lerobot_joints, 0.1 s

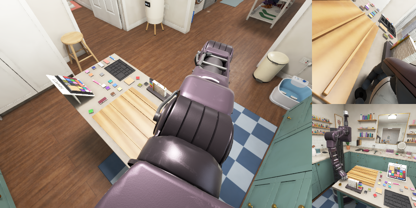R joints 5 81 -93 89 -59 -38 167, 181 -479 -8, 0 1 -100, 93 -35 0, 11, tips 14 19 90, 15 48 92, 5 37 62, -8 34 55, -18 33 50. Torso joints 818. Base. Head -64 56. Camera 81 -67 707, 24 -50 -83, -90 -44 0
{"j1.pos": 5.0, "j2.pos": 81.0, "j3.pos": -92.7, "j4.pos": 88.7, "j5.pos": -58.6, "j6.pos": -38.3, "j7.pos": 167.4, "grip.pos": 14, "thumb_x.pos": 14.2, "thumb_y.pos": 18.6, "thumb_z.pos": 90.5, "index_x.pos": 15.4, "index_y.pos": 47.8, "index_z.pos": 91.6, "middle_x.pos": 5.2, "middle_y.pos": 36.6, "middle_z.pos": 62.0, "ring_x.pos": -8.2, "ring_y.pos": 33.7, "ring_z.pos": 55.2, "little_x.pos": -17.9, "little_y.pos": 33.1, "little_z.pos": 49.9, "t1.pos": 818.2, "forward.pos": 0.0, "left.pos": 0.0, "turn_left.pos": 0.0, "pan.pos": -64.2, "tilt.pos": 55.9}

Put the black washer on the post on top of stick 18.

{"j1.pos": 5.0, "j2.pos": 81.1, "j3.pos": -92.7, "j4.pos": 88.8, "j5.pos": -58.7, "j6.pos": -38.3, "j7.pos": 167.4, "grip.pos": 0, "thumb_x.pos": 14.1, "thumb_y.pos": 22.5, "thumb_z.pos": 89.4, "index_x.pos": 15.7, "index_y.pos": 44.0, "index_z.pos": 89.7, "middle_x.pos": 5.2, "middle_y.pos": 36.6, "middle_z.pos": 59.4, "ring_x.pos": -8.2, "ring_y.pos": 33.7, "ring_z.pos": 52.6, "little_x.pos": -17.9, "little_y.pos": 33.1, "little_z.pos": 48.0, "t1.pos": 818.2, "forward.pos": 0.0, "left.pos": 0.2, "turn_left.pos": 0.0, "pan.pos": -64.1, "tilt.pos": 55.9}
